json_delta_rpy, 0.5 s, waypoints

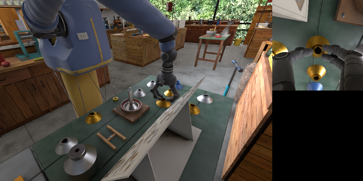R 744 14 27, 0 0 -100, -100 -5 0, 24, tips 0 -24 158, 15 22 160, -15 22 160. Base. Camera 977 -547 452, -53 67 -52, 80 60 -3

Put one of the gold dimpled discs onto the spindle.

{"arm": {"position": {"x": 0.2, "y": -1.0, "z": 49.3}, "rotation": {"roll": -0.1, "pitch": 0.1, "yaw": -6.6}, "grip": 0.06, "thumb": {"thumb_x": 0.0, "thumb_y": 6.0, "thumb_z": -2.0}, "index": {"index_x": 0.0, "index_y": -4.2, "index_z": -1.7}, "middle": {"middle_x": 0.0, "middle_y": -6.0, "middle_z": -2.0}}, "base": {"forward": -0.2, "left": 0.2, "turn_left": 0.0}}
